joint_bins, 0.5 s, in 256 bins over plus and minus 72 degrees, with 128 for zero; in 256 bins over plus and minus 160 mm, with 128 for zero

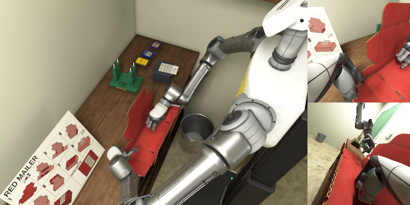R joints 34 37 -87 96 14 -7 28, 460 21 834, 9 33 -94, 25 91 34, 0, tips 22 48 87, 18 54 135, 6 47 80, -11 43 71. L joints 39 67 -92 101 -1 -7 108, 504 241 884, -19 -44 -88, -96 25 9, 0, tips 23 -48 87, 19 -51 134, 6 -47 80, -11 -43 71. Torso joints 901. Base. Camera 155 700 2014, 26 -56 -79, -90 -44 2

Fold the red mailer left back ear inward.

128 128 128 129 128 128 128 0 128 128 128 128 128 128 128 128 128 128 128 128 109 113 149 109 140 153 122 0 128 128 128 128 128 128 128 128 128 128 128 128 128 128 128 128
